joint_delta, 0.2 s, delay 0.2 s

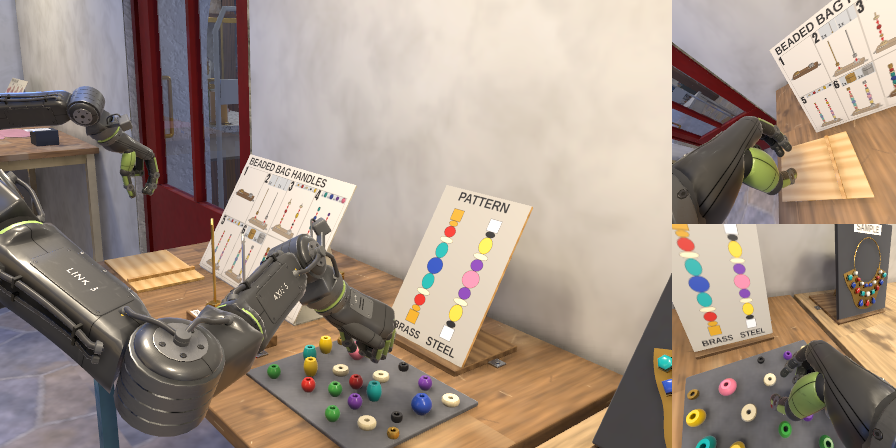R joints 29 63 -32 106 36 -66 93, 535 -376 79, 32 35 -88, 65 -75 -6, 16, tips 15 25 124, 15 68 126, 6 43 74, -10 41 66, -22 39 59. L joints 100 67 -94 108 66 -71 55, 522 330 207, 1 0 -100, -99 -17 -1, 25, tips 15 -27 125, 23 -67 125, 6 -66 126, -10 -40 66, -21 -39 60. Torso joints 378. Base. Camera -145 -1018 547, 66 70 -27, 73 -69 2

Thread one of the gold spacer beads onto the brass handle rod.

R654396396449483398476500t500500500i499501500m500500499r500500500l500500500 L500501500501500500500501t500500500i500500500m500499499r500500500l501500499 B500500500
